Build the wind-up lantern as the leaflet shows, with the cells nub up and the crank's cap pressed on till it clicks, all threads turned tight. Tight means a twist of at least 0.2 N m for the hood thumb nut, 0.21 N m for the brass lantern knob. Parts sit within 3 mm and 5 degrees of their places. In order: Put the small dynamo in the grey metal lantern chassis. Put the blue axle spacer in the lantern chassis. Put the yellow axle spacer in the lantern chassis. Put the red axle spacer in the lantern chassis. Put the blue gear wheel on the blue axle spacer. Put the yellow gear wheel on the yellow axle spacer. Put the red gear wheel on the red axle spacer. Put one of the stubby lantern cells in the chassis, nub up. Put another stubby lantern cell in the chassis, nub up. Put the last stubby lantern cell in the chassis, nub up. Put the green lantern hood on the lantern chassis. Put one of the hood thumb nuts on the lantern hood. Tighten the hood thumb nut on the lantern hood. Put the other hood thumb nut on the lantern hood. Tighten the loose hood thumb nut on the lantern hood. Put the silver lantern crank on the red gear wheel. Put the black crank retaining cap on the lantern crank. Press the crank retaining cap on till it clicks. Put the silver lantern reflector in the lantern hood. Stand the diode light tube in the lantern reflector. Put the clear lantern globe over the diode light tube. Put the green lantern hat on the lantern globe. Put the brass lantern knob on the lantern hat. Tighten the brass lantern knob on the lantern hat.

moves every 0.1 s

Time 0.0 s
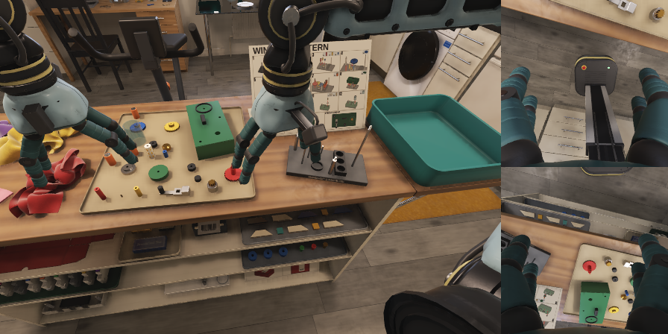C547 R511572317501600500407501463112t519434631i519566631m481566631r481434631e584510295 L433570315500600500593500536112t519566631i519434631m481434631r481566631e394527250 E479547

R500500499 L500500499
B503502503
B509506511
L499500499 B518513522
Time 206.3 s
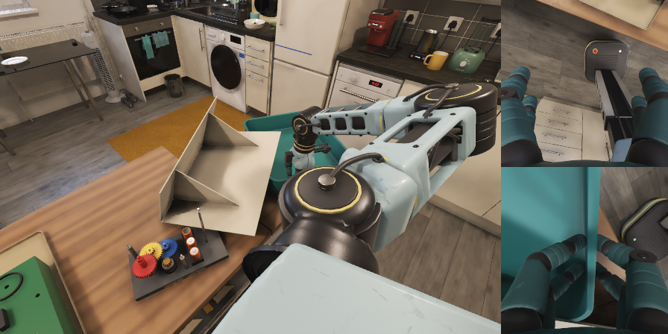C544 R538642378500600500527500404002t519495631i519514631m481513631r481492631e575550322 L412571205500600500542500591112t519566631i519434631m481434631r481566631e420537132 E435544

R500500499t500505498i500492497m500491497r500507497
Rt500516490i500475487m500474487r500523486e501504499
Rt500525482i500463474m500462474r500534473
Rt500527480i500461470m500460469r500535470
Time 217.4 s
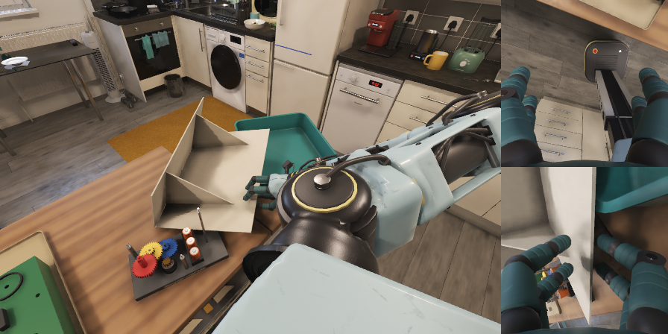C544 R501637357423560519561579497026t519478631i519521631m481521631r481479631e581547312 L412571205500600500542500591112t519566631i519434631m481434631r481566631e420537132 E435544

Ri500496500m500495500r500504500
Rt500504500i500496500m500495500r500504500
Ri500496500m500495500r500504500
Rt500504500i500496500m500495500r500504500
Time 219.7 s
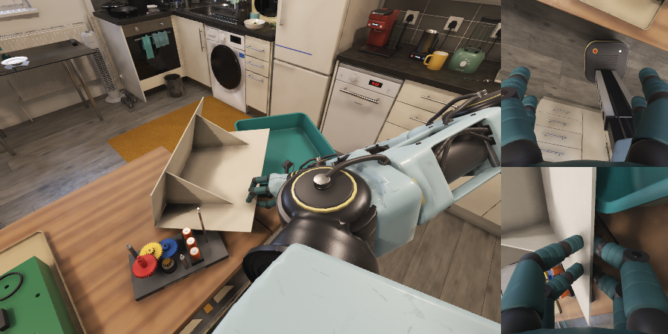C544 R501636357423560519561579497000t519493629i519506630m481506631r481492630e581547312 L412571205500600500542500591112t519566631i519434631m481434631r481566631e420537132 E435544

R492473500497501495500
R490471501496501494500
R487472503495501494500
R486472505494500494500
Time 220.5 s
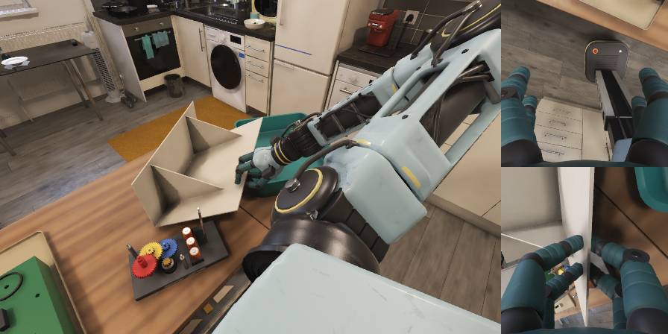C544 R494620359432572513571570489000t519493629i519506630m481505631r481492630e568523318 L412571205500600500542500591112t519566631i519434631m481434631r481566631e420537132 E435544

R482474504498500495500
R481474503499500495500
R481475503499500495500
R480476502499500495500
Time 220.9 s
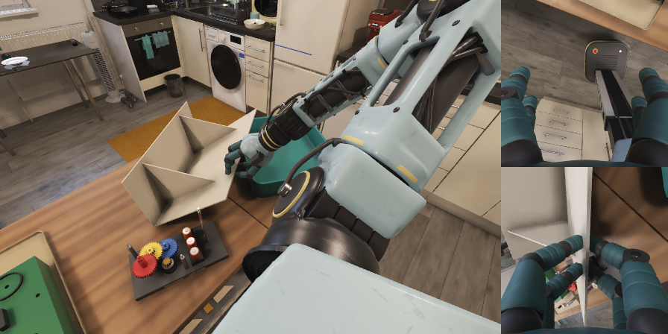C544 R487611361437577511576564487000t519493629i519506630m481505630r481492630e560513319 L412571205500600500542500591112t519566631i519434631m481434631r481566631e420537132 E435544

R481478502499500495500
R483481502499500496500
R489487501t500516492i500473482m500472482
hold
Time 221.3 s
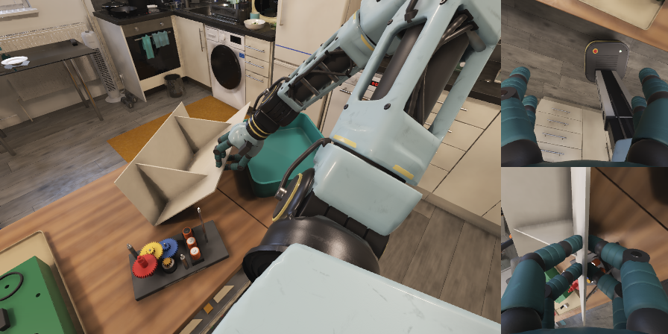C544 R482606361441580510579560487000t519493629i519506630m481505630r481492630e552506318 L412571205500600500542500591112t519566631i519434631m481434631r481566631e420537132 E435544

R499497500500500500500
hold
hold
hold
hold
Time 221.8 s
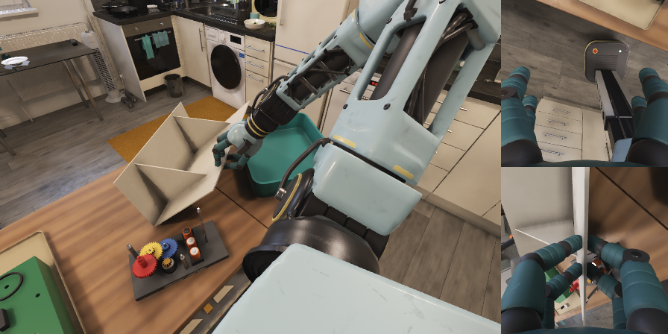C544 R482605362441580510579560487000t519493630i519505630m481505630r481492630e551506318 L412571205500600500542500591112t519566631i519434631m481434631r481566631e420537132 E435544

Rr500529481e508506500
Re516512500
Re523517500
R501499499e524519501
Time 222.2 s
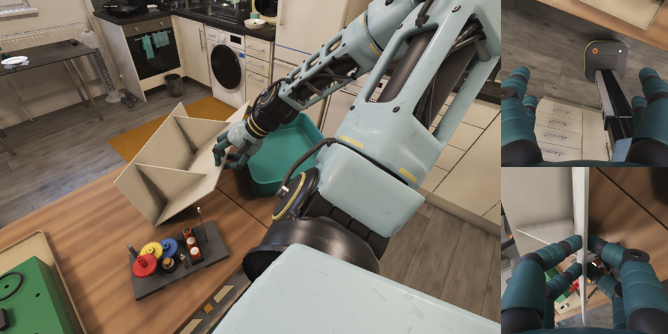C544 R482605361441580510579560487000t519493630i519505630m481505630r481492630e555508318 L412571205500600500542500591112t519566631i519434631m481434631r481566631e420537132 E435544

Re524521501
R500499499e524523501
Re525526500
R500499499e526530500
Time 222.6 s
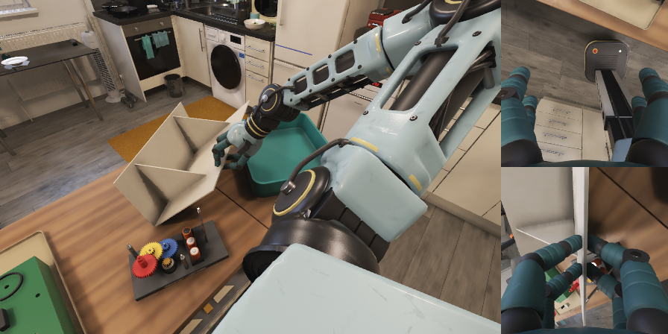C544 R482605361441580510579560486000t519492630i519505630m481505630r481492630e563515318 L412571205500600500542500591112t519566631i519434631m481434631r481566631e420537132 E435544

Re527534499
Re527539499
Re527545499
Re526551498
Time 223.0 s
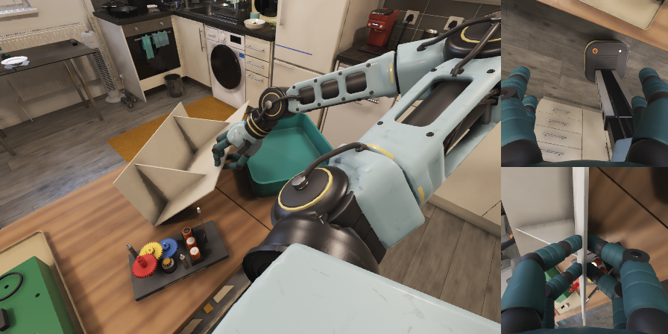C544 R482605361441580510579560486000t519492630i519505630m481505630r481492630e571527318 L412571205500600500542500591112t519566631i519434631m481434631r481566631e420537132 E435544

Re523556498
Re520561497
Re515564497
Re509557498
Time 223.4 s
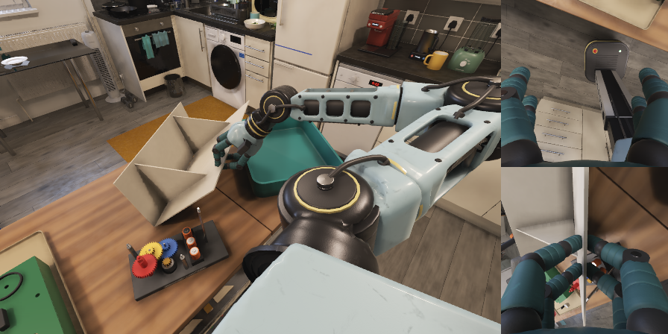C544 R482605362441580511579560486000t519492630i519505630m481505630r481492630e578545317 L412571205500600500542500591112t519566631i519434631m481434631r481566631e420537132 E435544

hold
hold
Ri500474483m500473482r500530480
hold
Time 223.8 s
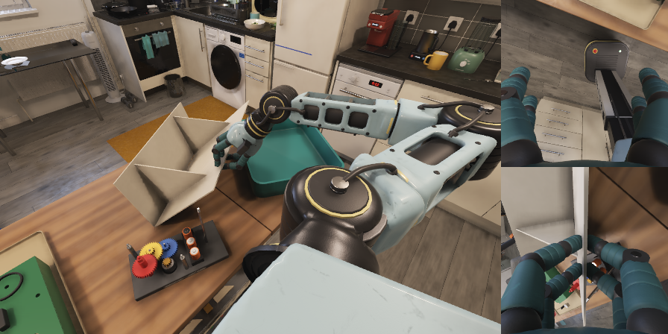C544 R482605362441580511579560486000t519492630i519505630m481505630r481492630e580555316 L412571205500600500542500591112t519566631i519434631m481434631r481566631e420537132 E435544

R500499499
hold
R496495500500500499500
R488488501499500497500
R478480502499500495500
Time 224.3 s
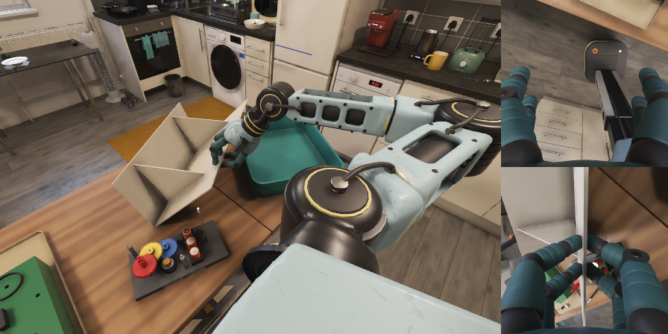C544 R481604362442581511579559486000t519492630i519505630m481505630r481492630e578554318 L412571205500600500542500591112t519566631i519434631m481434631r481566631e420537132 E435544

R471475503498500493500
R467474504498500493500
R465475505499500492500
R464476505499500493500
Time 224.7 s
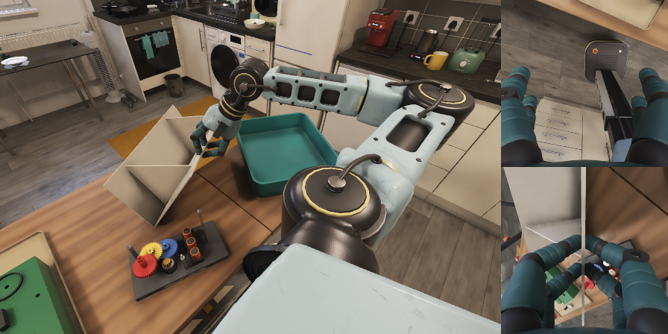C544 R471597363449585509584552485000t519492630i519505629m481504630r481492630e570552329 L412571205500600500542500591112t519566631i519434631m481434631r481566631e420537132 E435544

R463478504499499493500
R463480504499500493500t500517491i500475484m500474484
R462482504499500493500
R461484505499500492500
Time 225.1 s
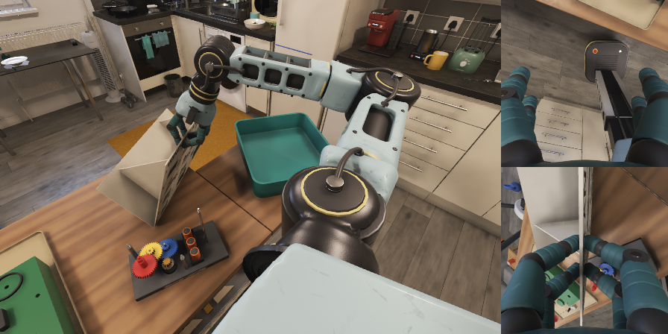C544 R458590366457590508589543485000t519492630i519505629m481504630r481491631e556552340 L412571205500600500542500591112t519566631i519434631m481434631r481566631e420537131 E435544

R460485505499500492500
R460487505499500493500
R459489505499500493500m500475484r500531478
R459491505499500493500
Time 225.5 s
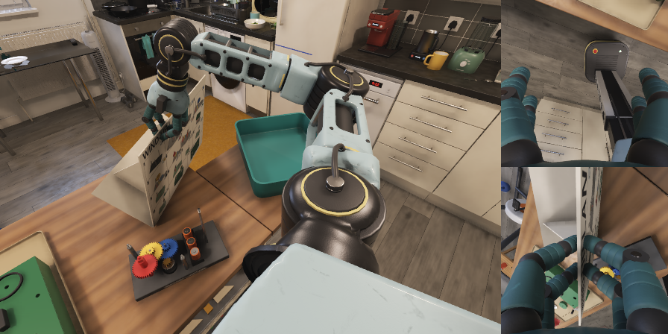C544 R445586368466594506592535484000t519492630i519505629m481504630r481491631e539554348 L412571205500600500542500591112t519566631i519434631m481434631r481566631e420537131 E435544

R459494505499500493500e441499509
R458496505499500493500e442497505
R458498505499500493500e442495501
R458500505500500493500
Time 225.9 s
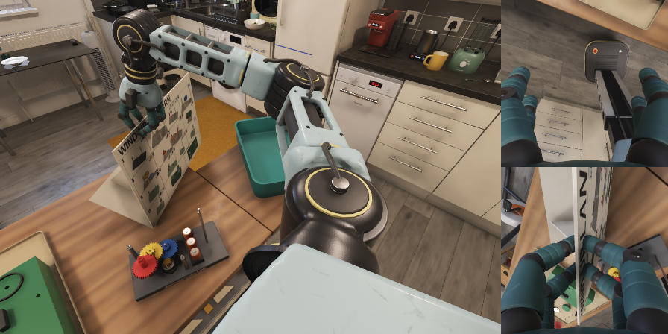C544 R432585370474597504595526483000t519492630i519504629m481504630r481491631e520553351 L412571205500600500542500591112t519566631i519434631m481434631r481566631e420537131 E435544

R459502506500500493500t500518490i500477486m500476486
R461503505500500493500
R467504504500500494500
R476504503
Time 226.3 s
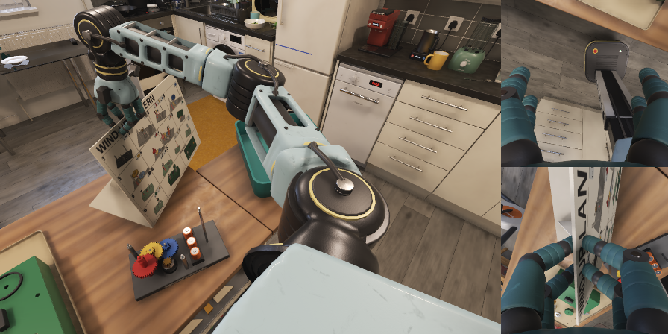C544 R421586372482598502597518483000t519491630i519504629m481503630r481491631e502551348 L413571205500600500542500591112t519566631i519434631m481434631r481566631e421537131 E435544

R486502501
R495501501501500500500
hold
hold
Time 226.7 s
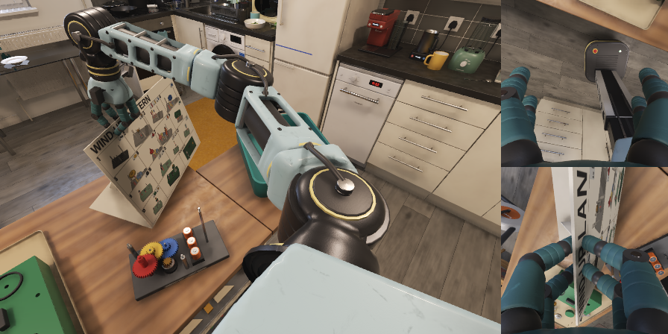C544 R418586372484599503597516483000t519491630i519504629m481503629r481491631e497551346 L413571205500600500542500591112t519566631i519434631m481434631r481566631e421537131 E435544

hold
R500489499t500519489i500478487m500477487r500532477
R498480498t500524485i500471480m500470479r500539468
R492476492500502501500t500525483i500469478m500469477r500541465
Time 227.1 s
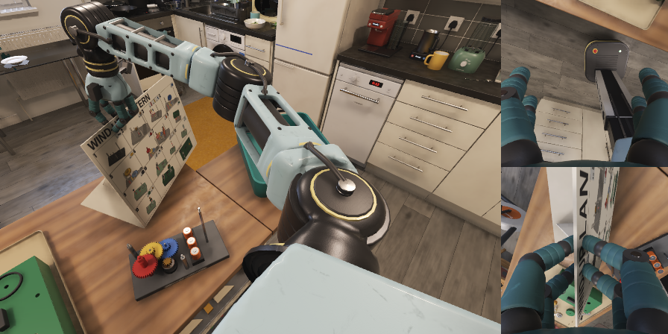C544 R417583372484599502597516483000t519492630i519504629m481503629r481491631e496550346 L413571205500600500542500591112t519566631i519434631m481434631r481566631e421537131 E435544

R486480485501504501500t500526483i500469477m500469477
R482487479501508501500
R479493475501511501500
R479497473501514500500
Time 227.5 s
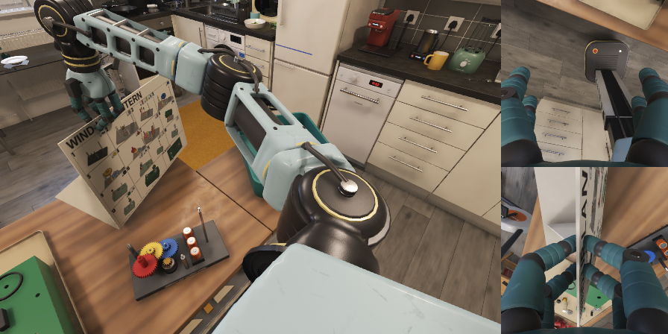C544 R411580366483599504595517475000t519492630i519504629m481503629r481491631e492548344 L413571205500600500542500591112t519566631i519434631m481434631r481566631e421537131 E435544

R479498472501516500500
R480498471501517500500
R481498470501517501500
R482498469501517501500
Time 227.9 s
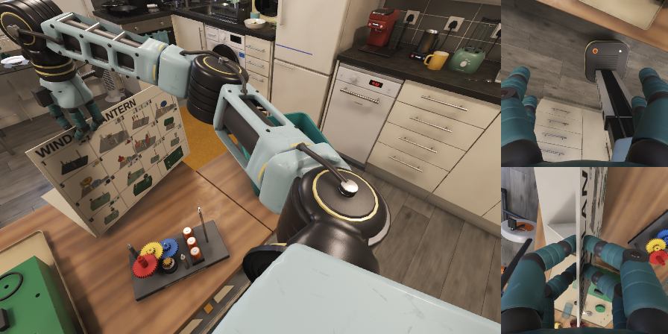C544 R405580358485599507589517457000t519492630i519504629m481503629r481491631e486547341 L413571205500600500542500591112t519566631i519434631m481434631r481566631e421536131 E435544

R483499469501518501500
R483499469501518500500
R484499469501518500500
R485499470501516500500
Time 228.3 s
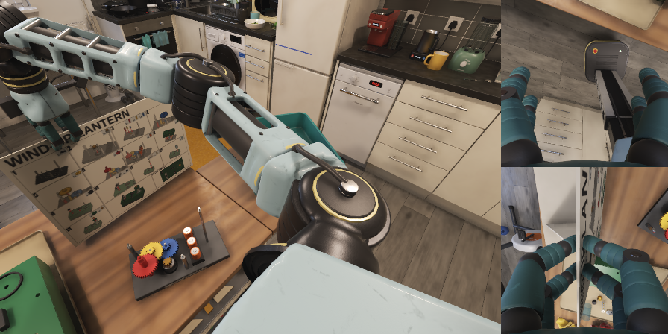C544 R399580349486598510580517443000t519492630i519504629m481503629r481491631e481547337 L413571205500600500542500591112t519566631i519434631m481434631r481566631e421537131 E435544

R487499473501515500500m500469478
R492498481
R497498489
R500498496501502500500
